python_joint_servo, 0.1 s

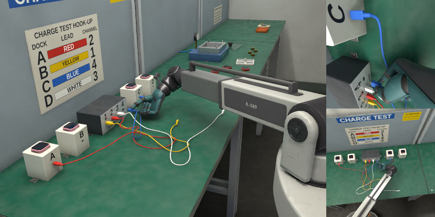R joints 55 83 246 53 -88 81, 634 -476 51, 78 63 0, 2 -2 -100, 0, tips 16 43 122, 16 62 122, 7 33 72, -8 29 64, -17 31 57. Torso joints 568. Base. Camera 304 737 590, 15 -90 -40, -99 -15 -3
arm.servo_j([0.953, 1.451, 0.246, 0.929, -1.530, 1.419])
arm.gripper.move(0.000)
arm.move_thumb(0.016, 0.043, 0.122)
arm.move_index(0.016, 0.062, 0.122)
arm.move_middle(0.007, 0.033, 0.072)
arm.move_ring(-0.008, 0.029, 0.064)
arm.move_little(-0.017, 0.031, 0.057)
torso.move(0.568)
base.move(0.000, 0.000, 0.000)

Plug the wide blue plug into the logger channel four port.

arm.servo_j([0.948, 1.450, 0.253, 0.928, -1.530, 1.408])
arm.gripper.move(0.001)
arm.move_thumb(0.017, 0.052, 0.119)
arm.move_index(0.017, 0.054, 0.121)
arm.move_middle(0.007, 0.033, 0.070)
arm.move_ring(-0.008, 0.029, 0.063)
arm.move_little(-0.016, 0.031, 0.058)
